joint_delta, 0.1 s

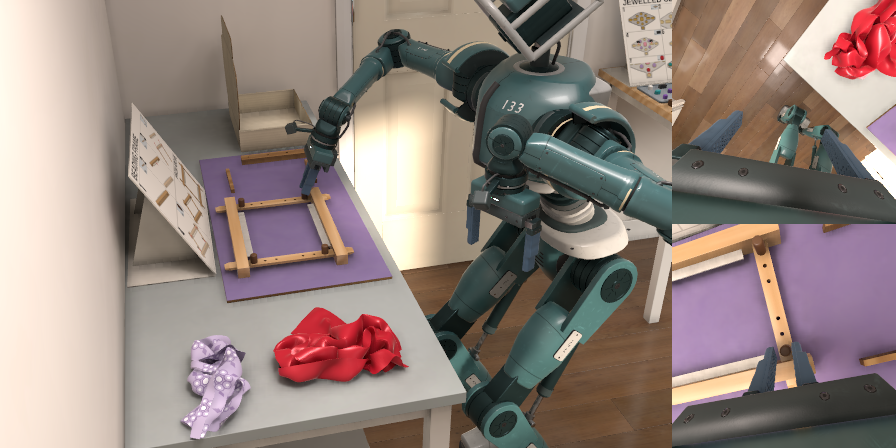R joints 90 83 -106 121 -118 62 -124, 422 -378 56, 37 -6 -93, -17 -98 0, 23. L joints 130 84 -105 129 -70 107 -112, 298 337 247, -1 0 -100, 34 -94 0, 110. Torso joints 318. Base. Camera 951 1355 971, -29 -82 -49, -94 34 -2

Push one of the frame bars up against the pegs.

R519484523526514552542500 L500500500500500500500500
